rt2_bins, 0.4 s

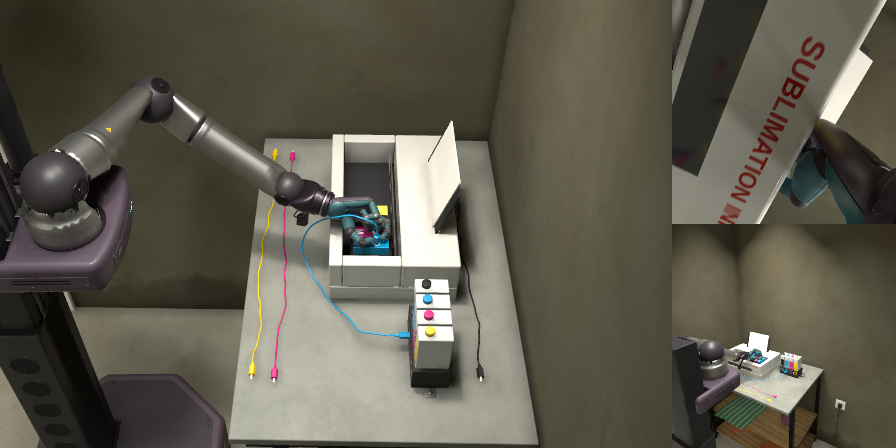R 665 138 142, 53 -81 -26, 84 55 0, 6, tips 15 33 104, 18 63 110, 7 45 63, -10 43 56, -22 42 51. Base. Camera 556 -1031 1448, 1 69 -73, 100 -1 0

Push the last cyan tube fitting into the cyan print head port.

0 128 128 128 128 128 128 219 129 127 129 128 126 127 128 128 135 128 127 133 129 127 131 128 128 128
